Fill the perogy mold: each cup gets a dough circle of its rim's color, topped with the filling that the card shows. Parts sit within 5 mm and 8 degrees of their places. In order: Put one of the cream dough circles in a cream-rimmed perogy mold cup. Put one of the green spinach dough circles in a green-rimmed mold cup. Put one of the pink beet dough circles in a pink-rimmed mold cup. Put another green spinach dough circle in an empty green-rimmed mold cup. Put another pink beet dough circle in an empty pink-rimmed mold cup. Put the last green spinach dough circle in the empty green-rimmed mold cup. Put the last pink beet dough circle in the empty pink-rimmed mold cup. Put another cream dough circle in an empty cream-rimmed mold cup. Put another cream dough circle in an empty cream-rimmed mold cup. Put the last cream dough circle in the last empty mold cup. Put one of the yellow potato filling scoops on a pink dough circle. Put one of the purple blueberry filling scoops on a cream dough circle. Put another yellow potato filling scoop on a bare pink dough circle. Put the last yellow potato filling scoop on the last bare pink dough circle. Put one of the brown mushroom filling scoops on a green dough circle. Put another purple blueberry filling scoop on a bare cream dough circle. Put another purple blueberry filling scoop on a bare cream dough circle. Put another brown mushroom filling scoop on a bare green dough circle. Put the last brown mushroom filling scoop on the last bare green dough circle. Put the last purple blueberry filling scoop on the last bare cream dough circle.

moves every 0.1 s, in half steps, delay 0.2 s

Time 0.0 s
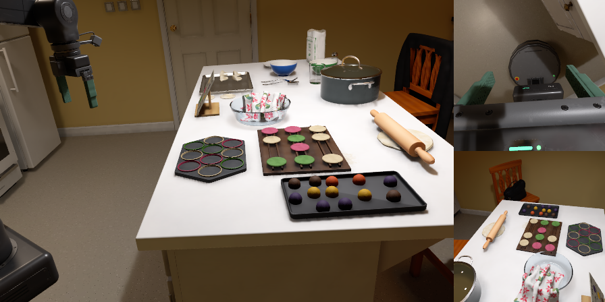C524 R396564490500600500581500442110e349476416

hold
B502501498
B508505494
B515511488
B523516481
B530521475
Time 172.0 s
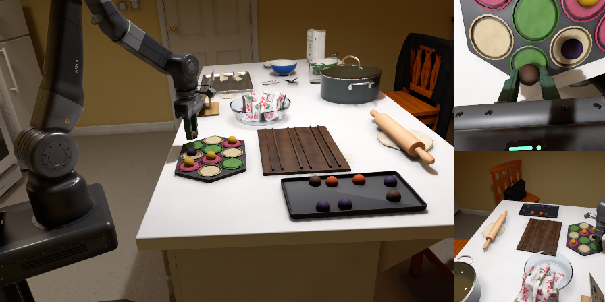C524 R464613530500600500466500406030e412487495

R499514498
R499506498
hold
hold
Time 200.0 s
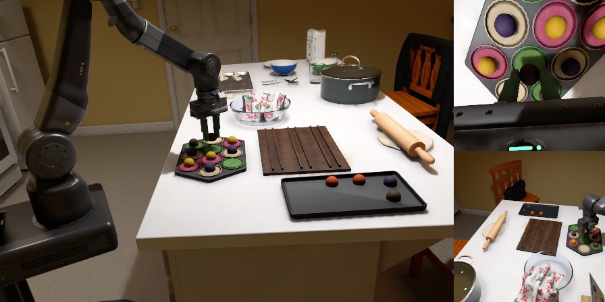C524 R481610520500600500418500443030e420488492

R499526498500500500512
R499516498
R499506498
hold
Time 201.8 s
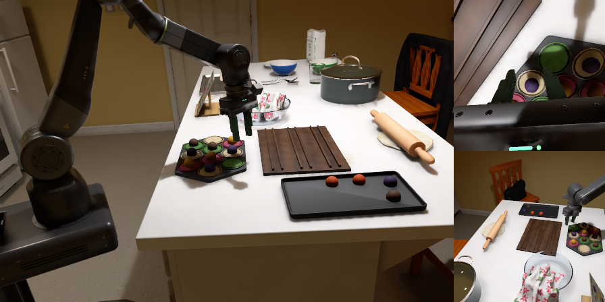C524 R513602496508599492429500429042e431492484

R583494434493488492500
R585496433493488492500
R583498434493488492500
R583498434493488492500
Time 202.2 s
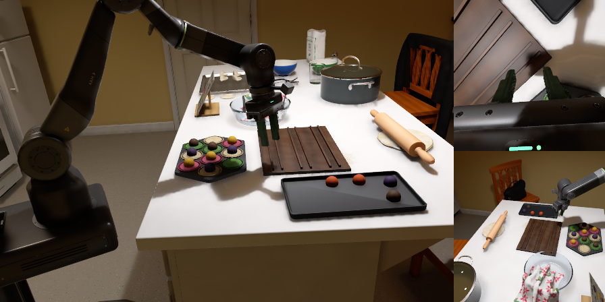C524 R529601483513598489435500424042e442497480

R583498434493488492500
R583500434495488491500
R583502434495488491500
R583502434495486491500
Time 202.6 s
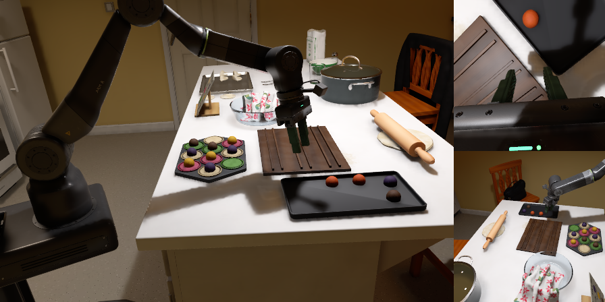C524 R548601469519597486442500418042e453505476

R584504436495486491500
R583506437495488491500
R583510437495488491500
R583512437495488491500
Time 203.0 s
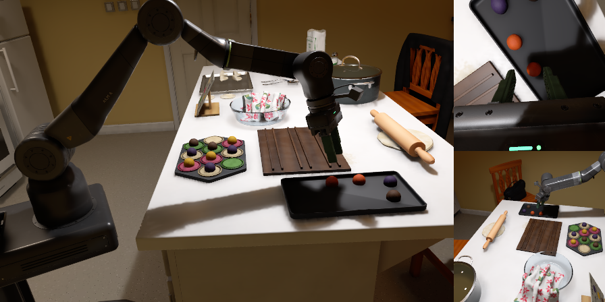C524 R567602455526595485451500413042e464516470

R581514438495488491500
R576520441
R568524447
R547526462
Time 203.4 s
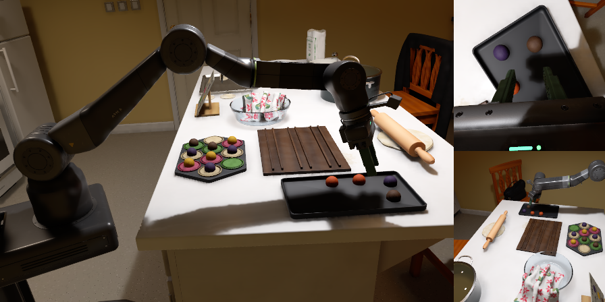C524 R585606441532594485458500409042e477534463

R527522477
R511510491
R502502499
hold
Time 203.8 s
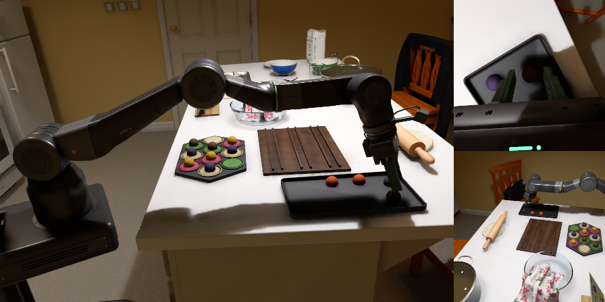C524 R593611435532593485458500409042e483550460

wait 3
R497496503
R495496504
hold
hold
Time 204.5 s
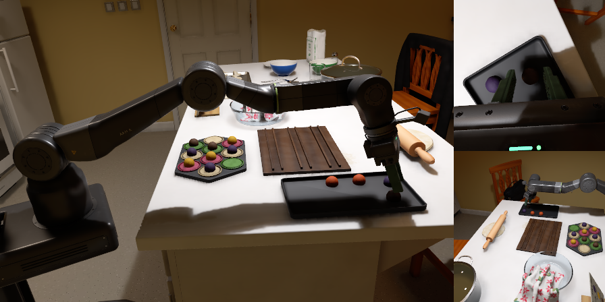C524 R593611435532593485458500409042e483549460

hold
R496516501
R493532501500500500497
R494534502
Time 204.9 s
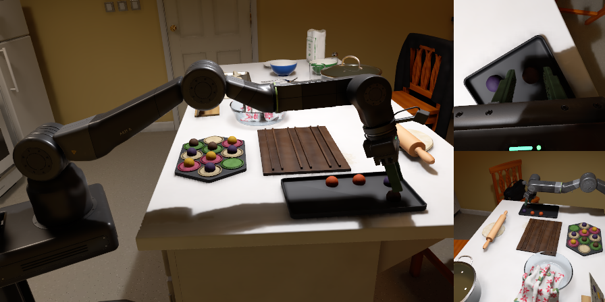C524 R593614436532593485457500409042e483549461

R496524501
R497516500500500500497
R497506500
R498500501502500499497
